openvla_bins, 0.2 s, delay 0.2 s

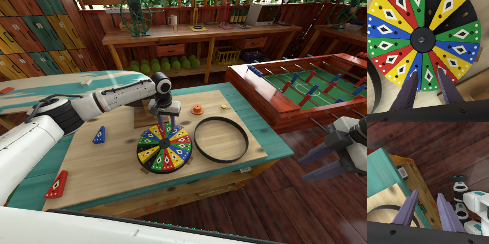R 378 144 373, 0 66 75, -38 70 -61, 45. L -79 32 632, 0 66 75, -99 -11 10, 45. Base. Head 7 49. Camera 558, 0 -66 -75

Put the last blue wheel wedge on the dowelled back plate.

128 128 128 128 128 128 89 114 110 107 129 126 125 89 128 128 128 128 128
